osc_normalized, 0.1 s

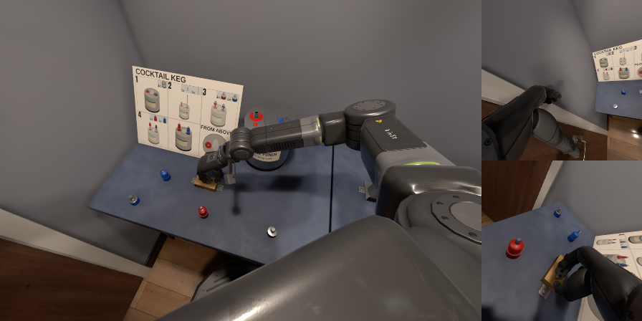R 427 -77 40, 0 0 -100, 51 86 0, 15, tips 15 31 124, 24 60 125, 6 61 125, -10 40 66, -21 39 59. L 344 355 612, 0 0 -100, -100 0 0, 96, tips 15 12 123, 21 -106 124, 4 -106 125, -13 -107 122, -28 -104 102. Base. Head -23 54. Camera 58 -28 661, 53 -23 -81, -40 -92 0

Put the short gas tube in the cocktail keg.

[0.000, 0.000, 0.000, 0.000, 0.000, 0.000, 0.84, 0.000, 0.000, 0.000, 0.000, -0.010, 0.000, 0.000, -0.008, 0.000, 0.000, 0.000, 0.000, 0.000, 0.000, 0.000, 0.000, 0.000, 0.000, 0.000, 0.000, 0.000, -1.00, 0.000, 0.000, 0.000, 0.000, 0.000, 0.000, 0.000, 0.000, 0.000, 0.000, 0.000, 0.000, 0.000, 0.000, 0.000, 0.000, 0.000, 0.000, 0.000, 0.000]
